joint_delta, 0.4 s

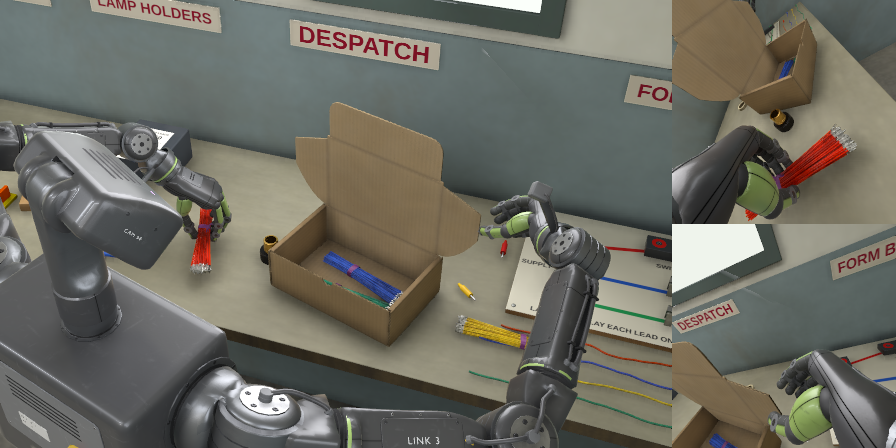R joints 66 46 -46 69 106 -54 23, 641 -216 211, -1 84 -54, 100 2 3, 30, tips 15 24 124, 21 69 125, 4 69 125, -13 70 121, -28 72 110. L joints 96 66 -111 95 116 -43 -42, 492 290 44, 0 -1 -100, -55 83 -1, 20, tips 16 -27 124, 22 -62 126, 4 -61 125, -13 -60 122, -28 -57 110. Torso joints 353. Base. Camera -381 -629 1114, 62 44 -64, 57 -82 0

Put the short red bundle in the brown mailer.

R501499500499500499500499t500500500i500499500m500501500r500500500l500500500 L610444465565404513758485t501477492i499515495m500504498r501504498l500500500 B500500500
